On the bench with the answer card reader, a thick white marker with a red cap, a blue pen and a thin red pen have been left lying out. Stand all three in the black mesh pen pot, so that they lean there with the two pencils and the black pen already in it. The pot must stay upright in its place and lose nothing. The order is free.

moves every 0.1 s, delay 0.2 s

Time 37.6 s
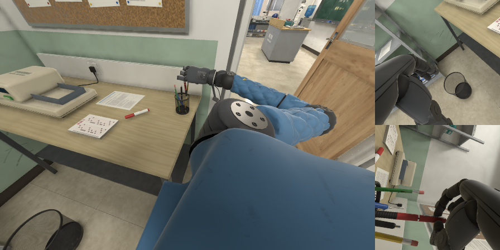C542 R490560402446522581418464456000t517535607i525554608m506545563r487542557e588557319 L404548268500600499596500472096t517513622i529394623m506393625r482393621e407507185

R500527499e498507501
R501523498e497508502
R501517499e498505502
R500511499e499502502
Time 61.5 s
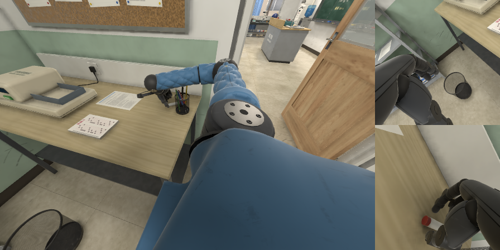C542 R466602411528595512493490599020t516521623i526572625m506544575r487540567e531540368 L404548268500600499596500472096t517513622i529394623m506393625r482393621e408507184

hold
hold
Rt501501501i500499501
Rt501504500i500496500
Ri500495500
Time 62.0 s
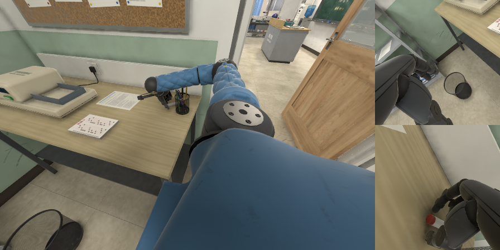C542 R466603411528595512493490599020t516522623i526571625m506544575r487540567e530540368 L404548268500600499596500472096t517513622i529394623m506393625r482393621e408507185

Rt501505500i500494500
Ri500495500
Rt501504500i500495500
Rt501505500i499495500
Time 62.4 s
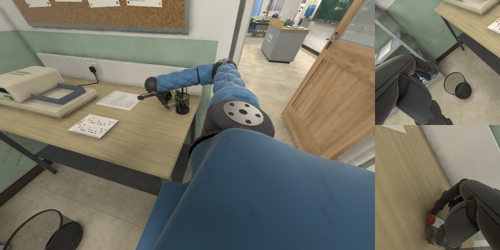C542 R466603411528595511493490599014t516524624i525565625m506544575r487540567e530540368 L404548268500600499596500472096t517513622i529394623m506393625r482393621e408507185

Rt501505500i500495500
R502499500t501505500i499494500
Rt501506500i499494500
Rt501506500i499494500
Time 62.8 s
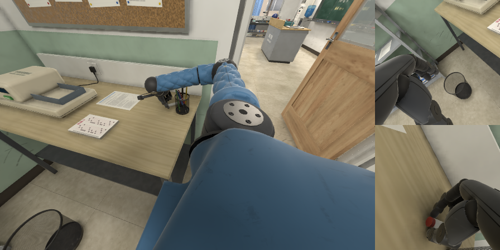C542 R466603411528595511493490599007t516528624i525559625m506544575r487540567e531540368 L404548268500600499596500472096t517513622i529394623m506393625r482393621e408507185

R501499499t501505499i499496498
Rt502509497i499491496m500500498r500500498
R501500499t502514496i499487494m500500497r500500497
Rm500500497
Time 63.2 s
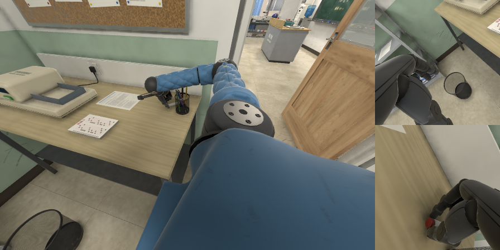C542 R466603411528595512493490599005t516529624i524557625m506544574r487540566e530540368 L404548268500600499596500472096t517513622i529394623m506393625r482393621e408507185

Rt503515496i499487495m500500497r500500497
Rm500500497r500500497
Rm500500497
Rm500500497r500500497
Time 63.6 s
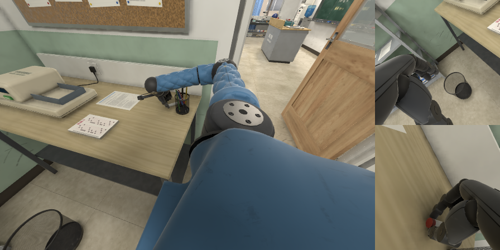C542 R466603411528595512493490599004t515530623i524556625m506544570r487540562e530540368 L404548268500600499596500472096t517513622i529394623m506393625r482393621e408507185

hold
Rm500500497r500501497
hold
R500493500m500500497r500501498
R498486502
R496475503500501504500t503510498i499490497m500501498r500501499
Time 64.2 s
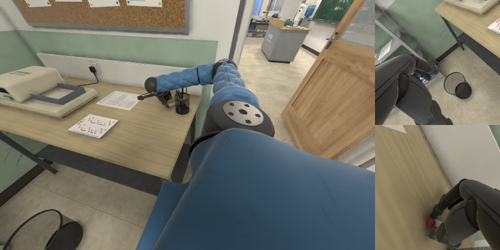C542 R466603411528595512493490599004t515530623i524556625m506544565r487541558e530540368 L404548268500600499596500472096t517513622i529394623m506393625r482393621e408507185

R495466504499503508500t503506499i499494498
R498460504499505512500m500500501r500501500
R500456504499505516500r500500501
R502456503498506517500t502507498m500500502
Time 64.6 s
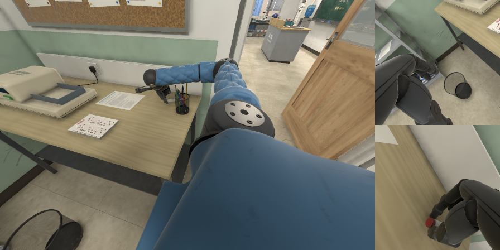C542 R464592413521597510497490599005t516529624i524557625m506545563r486542557e533539367 L404548268500600499596500472096t517513622i529394623m506393625r482393621e408507184

R503458502498506517500
R504459502498506517500
R506460502498506518500
R507462501498507518500
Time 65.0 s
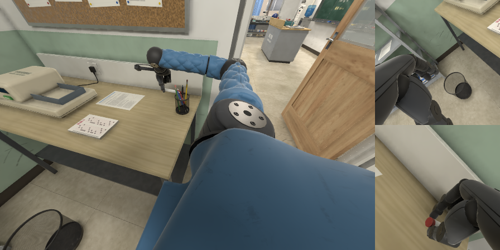C542 R463574415496600507508494600005t516529624i524557625m506545565r487542558e540539365 L404548268500600499596500472096t517513622i529394623m506393625r482393621e408507184

R506462500499507517500e508505497
R507463500499506517500e507505498
R508464499498506517500e507505497
R509463498498506518500e507504497
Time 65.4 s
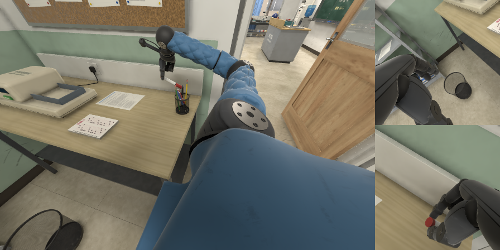C542 R465557416470595506518500598005t516529624i524557625m506545565r487542558e546541363 L405548268500600499596500472096t517513622i529394623m506393625r482393621e408507184

R511464496498506518500e506505496
R513466494498506517500e507506496
R515467492498506517500e507508496
R518469488498506517500
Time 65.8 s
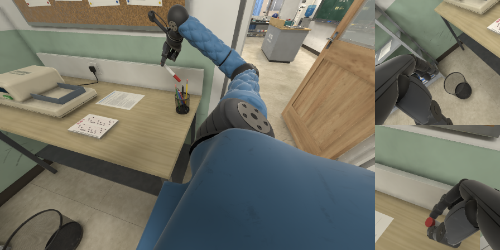C542 R468541415446584507526509596005t516529624i524557625m506545565r487542558e549543362 L405548268500600499596500472096t517513622i529394623m506393625r482393621e408507184

R521472485499506517500
R525477481498506517500
R528482478498506518500t500507499r500500501
R530489475498506518500t500508498i499492497e517527484
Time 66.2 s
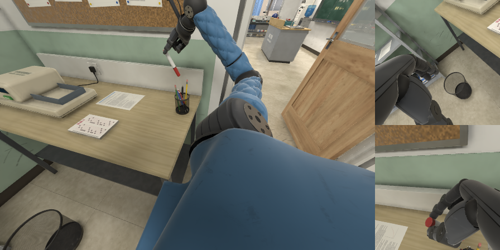C542 R476529410427567512532519593005t516529624i524557625m506545565r487542558e555549358 L404548268500600499596500472096t517513622i529394623m506393625r482393621e407507184

R532496473498506517500t501509498i499491497
R528510475498506516500t502511497i499490496m500500499r500500499
R522522480498505515500t503512497i499489496
R513526487499503511500t503513497i499488495r500500498
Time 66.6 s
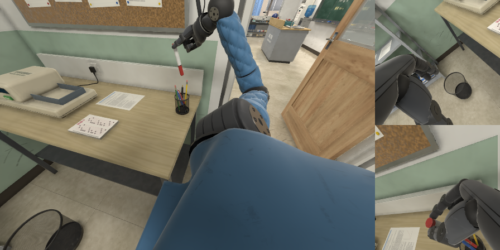C542 R488526400413546518534530589005t515530624i524556625m506545565r487542559e563563349 L404549268500600499596500472096t517513622i529394623m506393625r482393621e407507184

R506523493499501506500t503514496i499487494m500500499e506526479
R502513497
Rt503512497i499489496
R501499499t503508499i500493498r500501500
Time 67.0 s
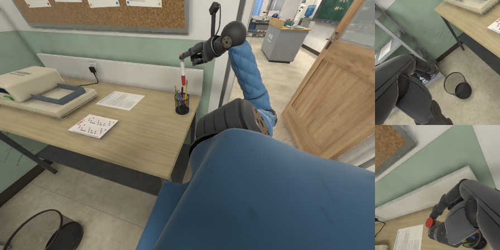C542 R493536395408533521533536587004t515530623i524556625m506545564r486542557e567575339 L404548268500600499596500472096t517513622i529394623m506393625r482393621e407507185

Rt503506499i500494498r500500501
Rm500500501
hold
Rt501507498m500499502r500500501 L501498499
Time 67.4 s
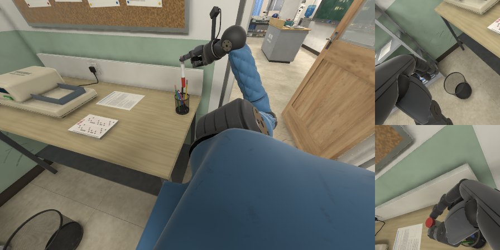C542 R493536395408534521533536587005t516530624i524557625m506545564r486543557e567575339 L404548268500600499596500472096t517513622i529394623m506393625r482393621e407507185

R500499499e501498499 L501495498e501497500
Re502497497 L501491498e503492500
Re503496494 L501487498e504489499
Re504494493 L502485499e505486500
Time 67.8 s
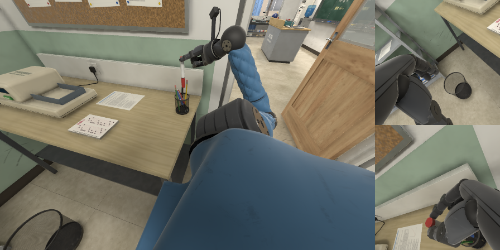C542 R492537396408534521533536587004t515530624i524557625m506544566r487542558e567575338 L404548268500600499596500472096t517513622i529394623m506393625r482393621e408506184

Re506492491 L501483499e506484499
R501500499500501500500e506492490 L501482498e506483499
Re505491490 L501479498e506481499
Re505491490 L500479499e506481499
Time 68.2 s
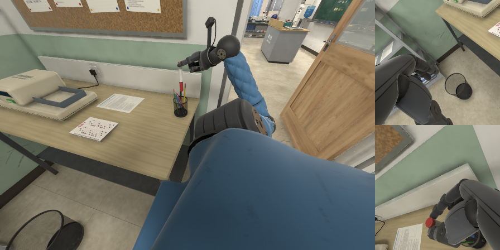C542 R489544397408534521533536587004t515530624i524557625m506544566r487542558e566579335 L401548269500600499596500472096t517513622i529394623m506393625r482393621e407505185

Re505490490 L500480499e506481500
Re504490490 L501482499e505482499
R501498498e503491491 L500483499e505484500
Re502493493 L500485498e504486500
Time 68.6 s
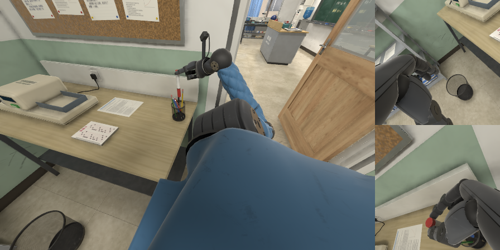C542 R486553398408534522534536587004t515530624i524557625m506544566r487542558e565583331 L398548270500600499596500472096t517513622i529394623m506393625r482393621e406505185

Re502494495 L500488498e503489500
R501497499 L500491499e502493500
Le501497501
R501498499
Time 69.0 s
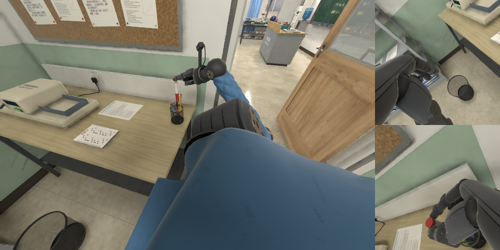C542 R484559398408534522534536587004t515530624i524557625m506544566r487542558e564587329 L395549270500600499596500472096t517513622i529394623m506393625r482393621e405506185

hold
hold
hold
R499508498501501501500e507498492
R497518498502502502500e523486485
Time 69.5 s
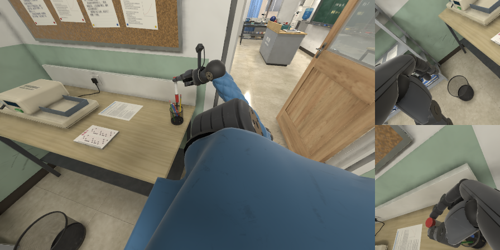C542 R484559398408534522534536587004t515530624i524557625m506544566r487542558e564587329 L395549270500600499596500472096t517513622i529394623m506393625r482393621e405507185

R498523498502502503500e535469484
R499523498502502503500t503508498i500493497e533463489
R499523498t503509498i499491497m500501499e522470494
R499523498t502508499i499493498r500500499e514480496
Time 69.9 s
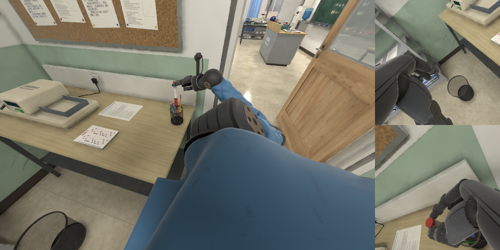C542 R482568398408531525535535587004t515530624i524557625m506544566r487542558e576577323 L395549270500600499596500472096t517513622i529394623m506393625r482393621e405507185

R501523498t502507499e508486497
R502523498r500499500e506490498
R501523497t502507498m500499501e504493499
R500523496r500500501e502497499
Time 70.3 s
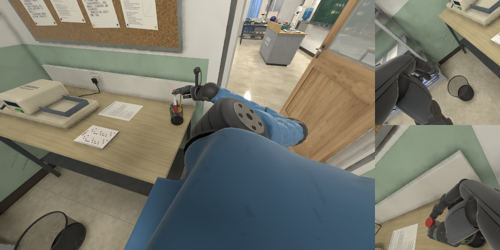C542 R482579398408529526535535587005t516530624i524557625m506545565r486542557e581570321 L395549271500600499596500472096t517513622i529394623m506393625r482393621e405507185

R501523497e501498500
R501523498e501500500
R500520499e498503501
R501517499e498503501
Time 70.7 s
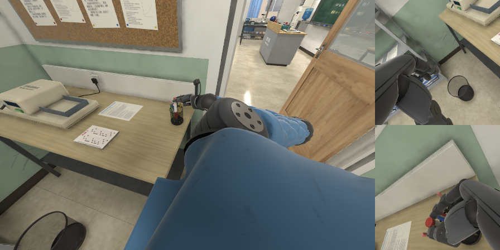C542 R482590397408529526535535587004t516530624i524557625m506544566r487542558e581569320 L395549270500600499596500472096t517513622i529394623m506393625r482393621e405507186

R501513499e498502502
R501509499
hold
R501500498
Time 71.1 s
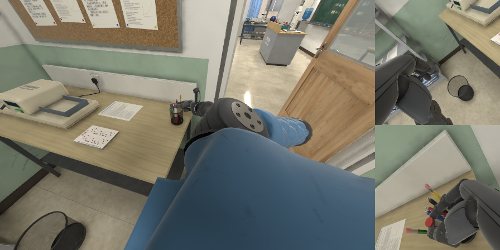C542 R482597397408529526535535587004t516530624i524557625m506544566r487542558e581570320 L395549271500600499596500472096t517513622i529394623m506393625r482393621e405507185

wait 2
Rt501505499i500495498
Rt500502500i500498500
Rt500499500i500501500
Rt500499500i500501500
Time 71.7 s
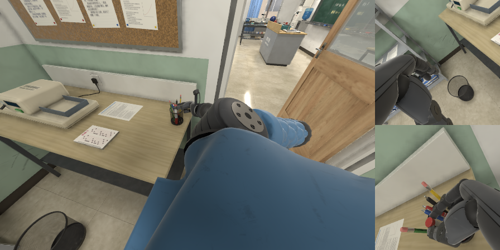C542 R482598397408530526536535587005t516529624i524557625m506544566r487542558e581571320 L395549270500600499596500472096t517513622i529394623m506393625r482393621e405507185

Rt500498500i500502500
Rt500498500i500502500
Rt501495500i501507500m500500501r500500501
Rt501498500m500500505r500499504
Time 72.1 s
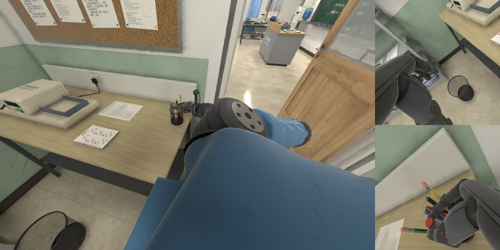C542 R482598397408530526535535587008t516527624i525559626m506544566r487542558e581571320 L395549270500600499596500472096t517513622i529394623m506393625r482393621e405507185

Rt501501500m500500506r500499505
Rm500500506r500499505
R500497499m500500504r500499504
R500491499m500500503r500499503
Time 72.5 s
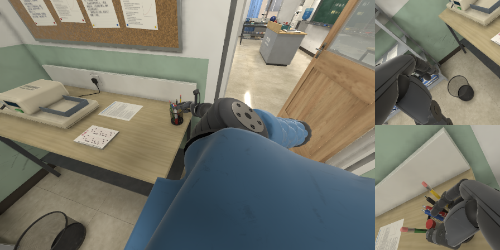C542 R482598397408530526535535587013t517526624i525566626m506544571r487541563e581571320 L395549271500600499596500472096t517513622i529394623m506393625r482393621e405507185

R501483499
R502473499r500500501
R503464499
R508461496
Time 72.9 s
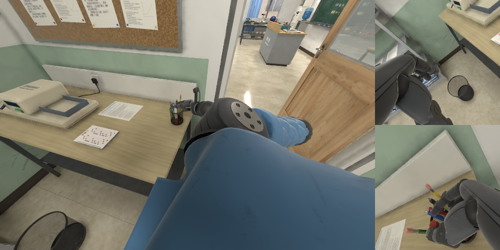C542 R482593397408530526536535587012t517527624i525566626m506544575r487540566e582566321 L395549271500600499596500472096t517513622i529394623m506393625r482393621e405507185

R515463494e513467495
R518470494e513463491
R514479495e510457495
R508489497e504470499
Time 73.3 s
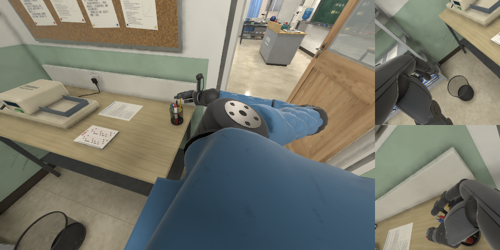C542 R486578396408530526536535587012t517527624i525566626m506544575r487540566e587552320 L395549270500600499596500472096t517513622i529394623m506393625r482393621e405507185

Re501488501
hold
hold
L501499498
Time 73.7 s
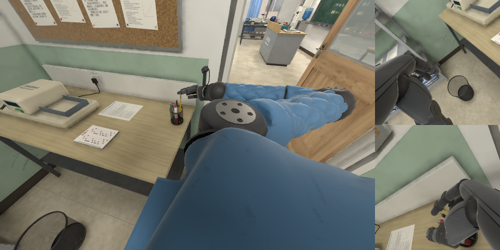C542 R489574395408530526535535587012t517527624i525566626m506544575r487540566e588543319 L395549271500600499596500472096t517513622i529394623m506393625r482393621e405507186

hold
R501493500500501498500t500496500i500504500
R502484503499504496500t500491500i501509500
R502475505498507493500t500486500i501513500
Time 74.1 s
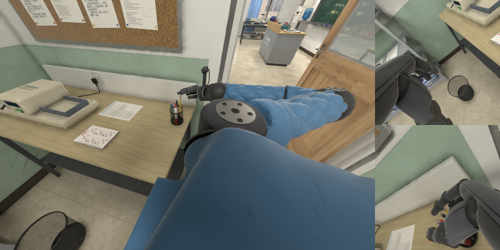C542 R489574396408531526536535586013t517526624i525567626m506544575r487540566e588542320 L395549270500600499596500472096t517513622i529394623m506393625r482393621e405507185

R501469506498509491500i501510499e491482517
R501471505498509492500e492495516
R501476504498507494500e492503515
R501484502499505496500i500501500e494505512
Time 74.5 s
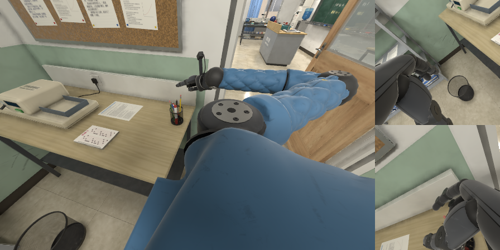C542 R490563399417542536551533580032t517513624i526579625m506544575r487540566e586535325 L395549270500600499596500472096t517513622i529394623m506393625r482393621e405507185

R501492500e496503507
Re498501503
R501499499
hold
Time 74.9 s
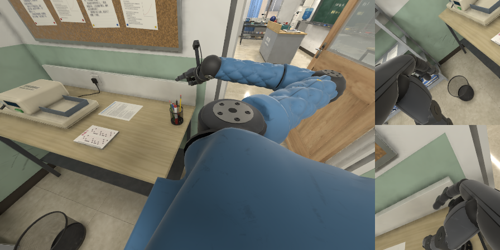C542 R490559400420545539555532577033t517512624i527580625m506544575r487540566e584536328 L395549270500600499596500472096t517513622i529394623m506393625r482393621e405507185

hold
hold
hold
hold
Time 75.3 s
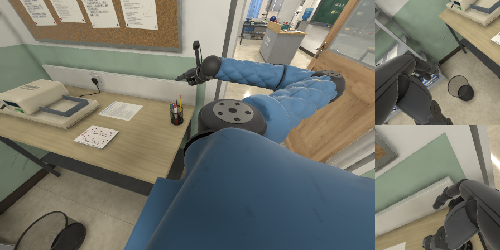C542 R490559400420545539555532577033t517512624i527580625m506544575r487540566e584536328 L395549270500600499596500472096t517513622i529394623m506393625r482393621e405507185

hold
hold
hold
hold
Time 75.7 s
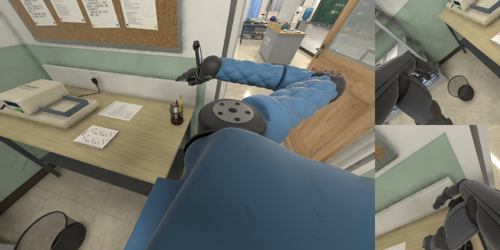C542 R490559400420545539555532577033t517512624i527580625m506544575r487540566e584536328 L395549270500600499596500472096t517513622i529394623m506393625r482393621e405507185

hold
hold
hold
hold
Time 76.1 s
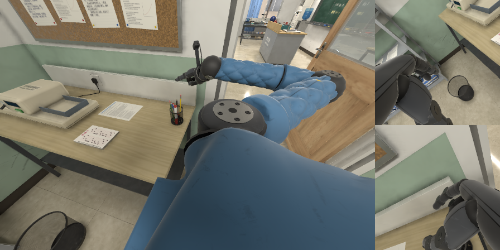C542 R490559400420545539555532577033t517512624i527580625m506544575r487540566e584536328 L395549270500600499596500472096t517513622i529394623m506393625r482393621e405507185

done
